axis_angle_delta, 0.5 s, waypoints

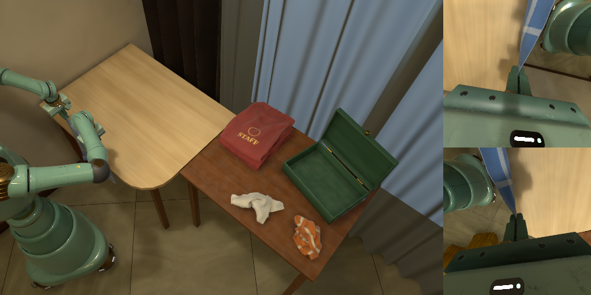R 421 -104 197, 7 1 -100, 100 0 7, 2. L 422 154 196, 7 0 -100, -100 0 -7, 2. Base. Camera 100 -1121 1615, 41 34 -84, 66 -75 2

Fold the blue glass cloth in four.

right position: 0.1 0.0 -0.1; rotation: 0.18 0.98 0.02 0.1; gripper: 0.1
left position: 0.1 0.0 -0.1; rotation: -0.17 -0.98 0.13 0.3; gripper: 0.0
base: 5.3 0.0 0.0
